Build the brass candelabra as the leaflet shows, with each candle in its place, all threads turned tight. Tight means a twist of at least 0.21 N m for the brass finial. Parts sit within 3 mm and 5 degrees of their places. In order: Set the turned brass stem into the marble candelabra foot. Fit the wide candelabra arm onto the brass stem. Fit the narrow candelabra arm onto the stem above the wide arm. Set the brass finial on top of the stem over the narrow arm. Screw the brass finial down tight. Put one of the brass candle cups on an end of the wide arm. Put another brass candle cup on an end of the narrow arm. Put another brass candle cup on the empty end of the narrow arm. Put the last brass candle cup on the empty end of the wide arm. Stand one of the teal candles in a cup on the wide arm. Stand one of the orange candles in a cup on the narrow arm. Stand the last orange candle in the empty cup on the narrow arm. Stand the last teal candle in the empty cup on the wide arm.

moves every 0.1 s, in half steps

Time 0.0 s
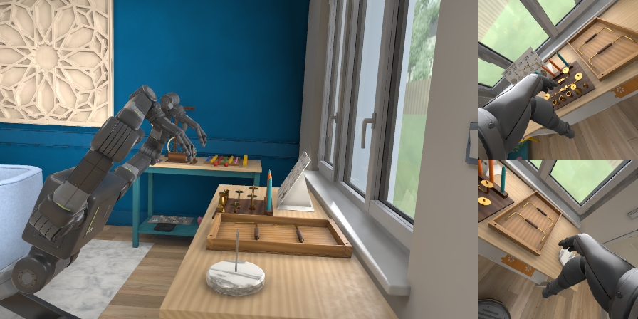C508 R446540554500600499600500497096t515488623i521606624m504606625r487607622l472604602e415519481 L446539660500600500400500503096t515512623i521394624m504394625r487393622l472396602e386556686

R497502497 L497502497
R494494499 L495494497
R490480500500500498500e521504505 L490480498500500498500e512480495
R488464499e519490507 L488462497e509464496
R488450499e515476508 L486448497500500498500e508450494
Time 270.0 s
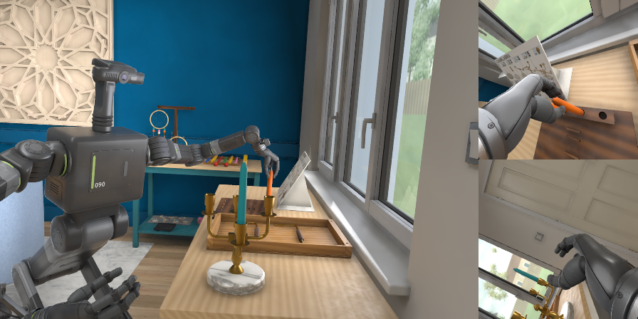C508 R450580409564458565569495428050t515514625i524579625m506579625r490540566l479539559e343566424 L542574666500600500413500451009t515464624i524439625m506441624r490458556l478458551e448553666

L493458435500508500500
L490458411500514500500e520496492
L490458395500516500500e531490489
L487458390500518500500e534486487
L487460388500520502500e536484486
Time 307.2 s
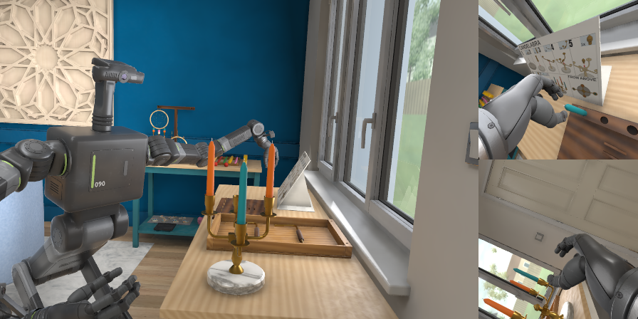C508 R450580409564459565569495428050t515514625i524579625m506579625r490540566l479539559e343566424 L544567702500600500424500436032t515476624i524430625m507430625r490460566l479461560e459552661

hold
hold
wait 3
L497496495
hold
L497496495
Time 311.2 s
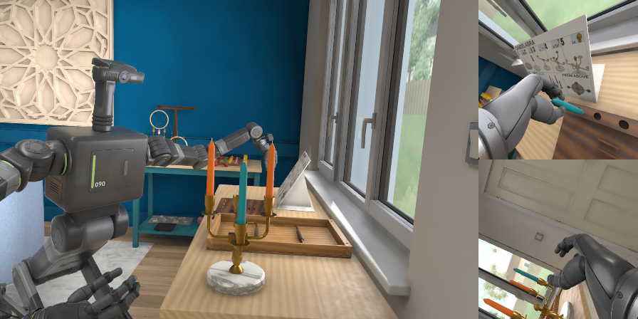C508 R450580409564458565569495428050t515514625i524579625m506579625r490540566l479539559e343566424 L543569695500600501421501439010t515466623i524441625m506440624r490458556l478459551e455555663

L476462402500520500500t500486496i498507498r500499499
L473462389500524502500
L472464384500526502500e492514500
L474466385498528501500
L474468383498530500500
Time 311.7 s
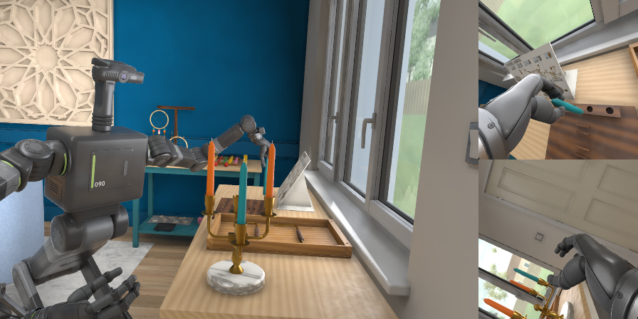C508 R450580409564458565569495428050t515514625i524579625m506579625r490540566l479539559e343566424 L537561668500600501410501457010t514465624i523441625m506440625r490457556l478459551e452558663

L476468383498534500500
L476468383500534502500e514498495
L476470383500536502500
L479470382498538501500
L479470382498538501500
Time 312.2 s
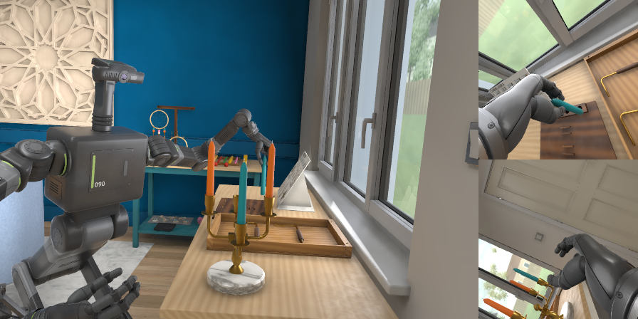C508 R450580409564458565569495428050t515514625i524579625m506579625r490540566l479539559e343566424 L532554639500600500401500486010t514466624i523441625m506440625r490457556l478459551e454557663

L478470384498540501500
L476470383500540500500e531480489
L476470383498542500500e539478483
L478470386498542500500
L478470386498542501500
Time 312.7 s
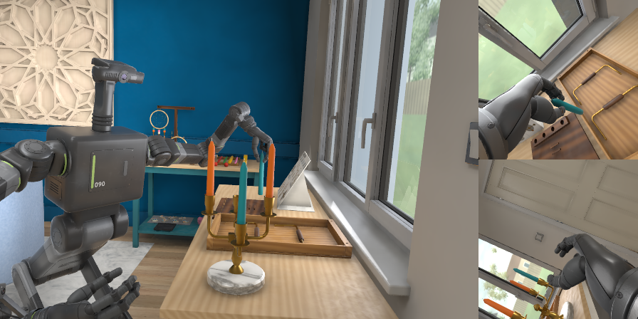C508 R450580409564458565569495428050t515514625i524579625m506579625r490540566l479539559e343566424 L527547610501600500402501521010t514465624i523441625m506440625r490457556l478459551e462551660

L475470387500542502500
L475468387500540500500
L473468387498540500500
L471468386498540500500
L471468388498540500500
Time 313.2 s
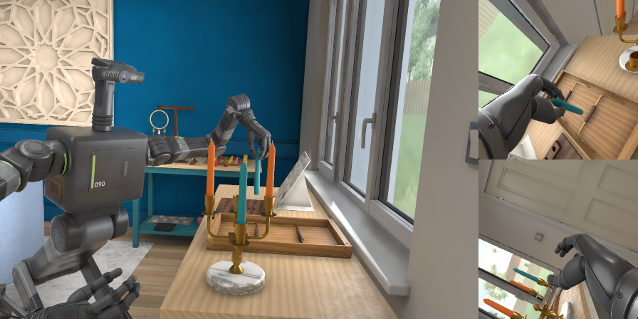C508 R450580409564458565569495428050t515514625i524579625m506579625r490540566l479539559e343566424 L521540582500600500415500553010t514465624i523441625m506440625r490457556l478459551e473539653

L471466390500538500500
L469466390500534500500
L466466391498534500500e537438447
L464466391498532500500e536440443
L463464395498530500500e533440438
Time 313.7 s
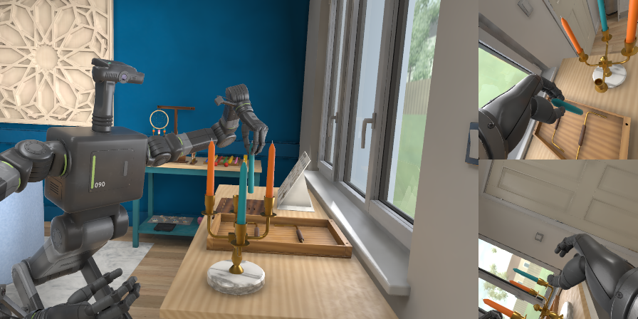C508 R451580409564458565569495428050t515514625i524579625m506579625r490540566l479539559e343566424 L514532557500600500433500574010t514465624i523441625m506440625r490457556l478459551e484525641

L463468395500528502500
L465472403498526500500
L468476416498520500500
L473482432498516500500t502486495m500507498
L479488448498512500500
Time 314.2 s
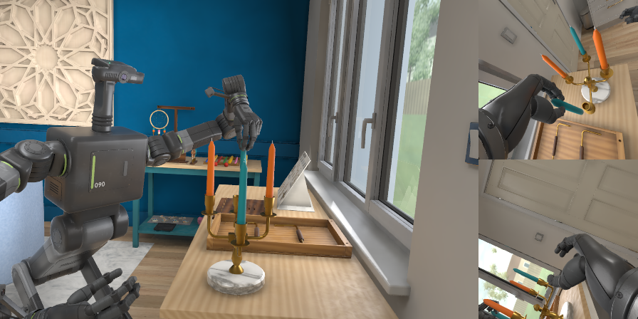C508 R450580409564458565569495428050t515514625i524579625m506579625r490540566l479539559e342566424 L506526534500600500449500586010t514465624i523441625m506440625r490457556l478459551e491513625

L484492463498508500500
L489498479500504500500
L493502488500502500500
L497502495
hold
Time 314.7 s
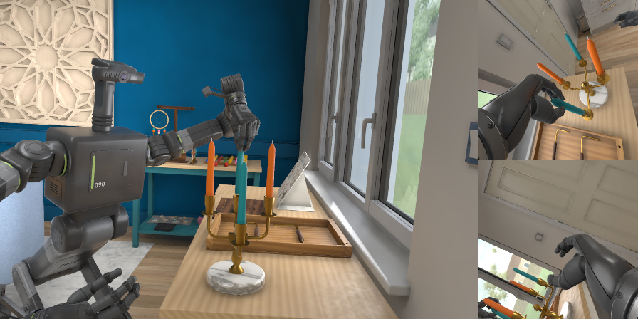C508 R450580409564458565569495428050t515514625i524579625m506579625r490540566l479539559e342566424 L504526528500600500452500588010t514465624i523441625m507440625r490457556l478459551e492512620

hold
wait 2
L499498504
L499498506
hold
hold
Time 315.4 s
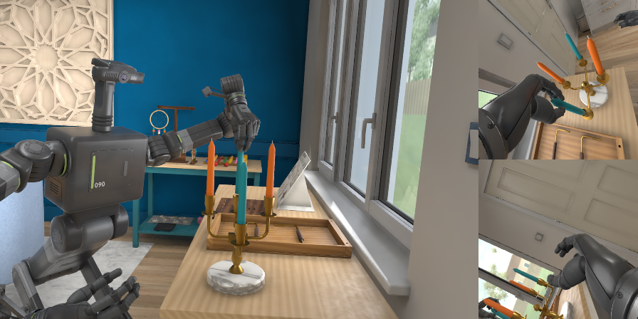C508 R450580409564458565569495428050t515514625i524579625m506579625r490540566l479539559e342566424 L504526528500600500452500588010t514465624i523441625m507440625r490457556l478459551e492512621

hold
hold
hold
Li499507498m499508496
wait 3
L495502503498500500500
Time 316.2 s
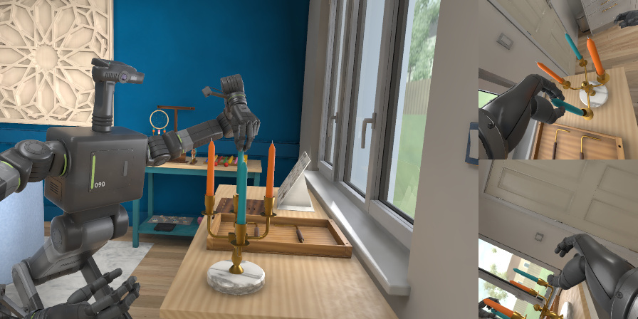C508 R450580409564458565569495428050t515514625i524579625m506579625r490540566l479539559e342566424 L504526528500600500452500588010t514465624i524441625m506440625r490457556l478459551e492512621

L493504504496500499500
L493508504
L495508503e498504510
L498510501e496498507
L498510501e498502508
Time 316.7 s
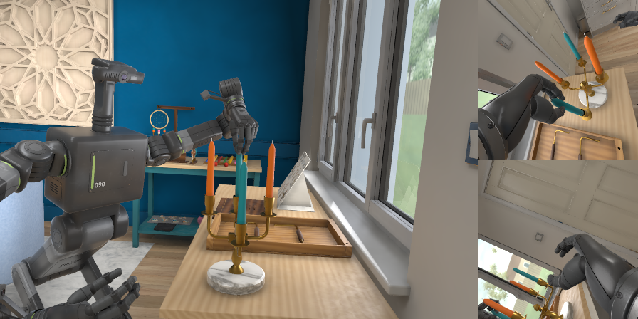C508 R450580409564458565569495428050t515514625i524579625m506579625r490540566l479539559e342566424 L503529528501600498452502588010t514465624i524441625m506440625r490457556l478459551e492513623

L499510504
L500512502
L500510502
L498510501
L498510501
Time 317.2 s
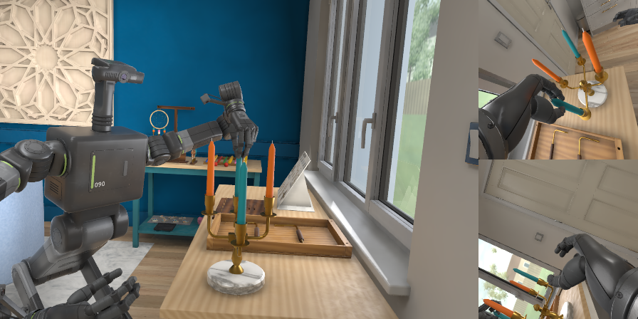C508 R450580409564458565569495428050t515514625i524579625m506579625r490540566l479539559e343566424 L503532528501600498452502588010t514465624i524441625m506440625r490457556l478459551e492514623

L498510501
L500510502
L500510502
L500512502
L498510501
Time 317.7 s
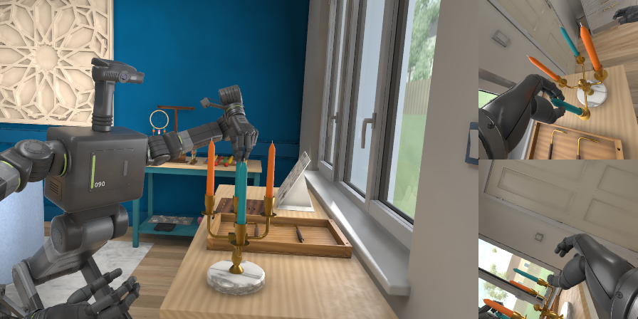C508 R450580409564458565569495428050t515514625i524579625m506579625r490540566l479539559e343566424 L503535528501600499452502588010t514465624i524441625m506440625r490457556l478459551e492515624

hold
hold
L500500502
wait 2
Lt501493498i499503499m500504499
L500496502t500500501i500500501m500501500
L500492502t500501500i500499500m500499500
L498484501t500501500i500498500m500498500
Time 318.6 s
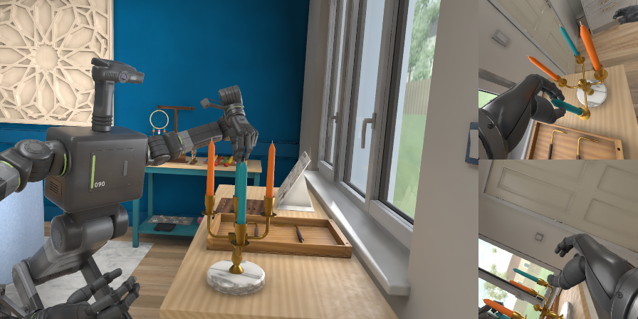C508 R450580409564458565569495428050t515514625i524579625m506579625r490540566l479539559e343566424 L503535528501600499452502588012t514467624i524440626m506440625r490457556l478459551e492516624

L498470501t500501499i500498499m500498499
L497456503t500502500i500497500m500497500
L499448504t500508500i500492500m500492500r500501504l500501503
L499448504t501508500i500492500
L501450506r500502507l501502506e494476492
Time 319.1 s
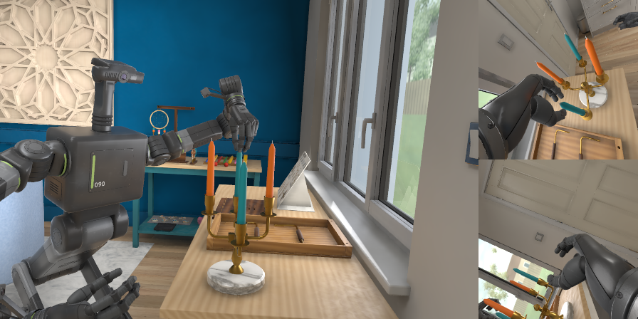C508 R450580409564458565569495428050t515514625i524579625m506579625r490540566l479539559e343566424 L503527529501600498452502588023t514472624i524434625m506433625r490458558l478459552e492512622

L502450519t501502500i500499500m500499500
L507454547t500506500i500495500m500495500r500500504l500500503
L515458575t500510500i500490500m500490500r500500502l500500502
L521466595m500491500r500500502
L521472602l501500502
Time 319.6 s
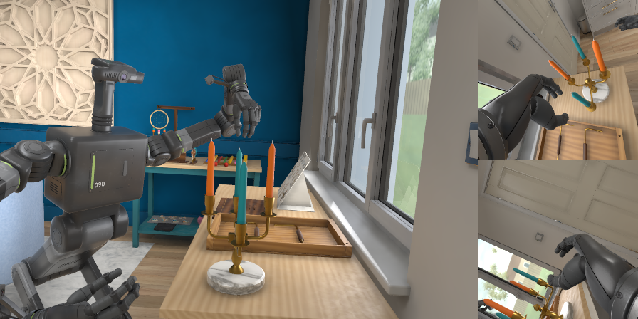C508 R450580409564458565569495428050t515514625i524579625m506579625r490540566l479539559e342566424 L506515541501600498452502588047t515484624i524422625m506422625r490459564l478461558e489512628

L519476593r500500502
L515480575r500501501
L510486554
L507492539
L504500526
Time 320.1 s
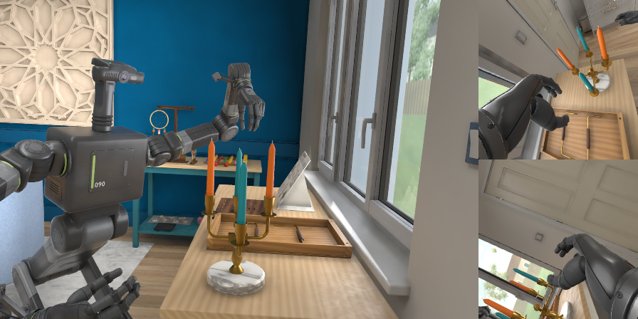C508 R450580409564458565569495428050t515514625i524579625m506579625r490540566l479539559e343566424 L509511559501600498452502588050t515486624i524421625m506421625r490460566l479460559e486517635

L501506515e492508515
L499506506e493502511
hold
hold
hold
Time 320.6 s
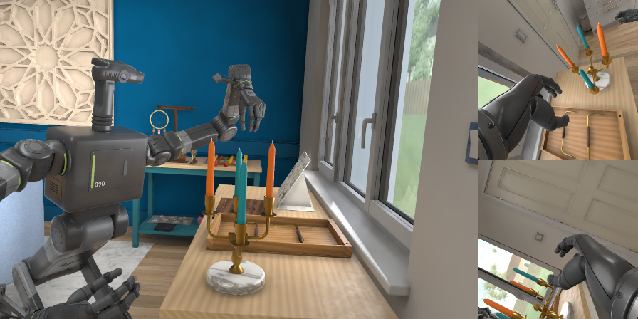C508 R450580409564458565569495428050t515514625i524579625m506579625r490540566l479539559e343566424 L510512560501600498452502588050t515486624i524421625m506421625r490460566l479460559e485518637

hold
hold
hold
hold
hold
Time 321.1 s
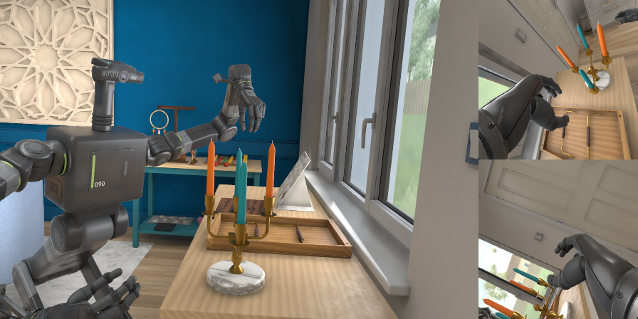C508 R451580409564458565569495428050t515514625i524579625m506579625r490540566l479539559e343566424 L510512560501600498452502588050t515486624i524421625m506421625r490460566l479460559e485518637

hold
hold
hold
hold
hold
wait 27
done
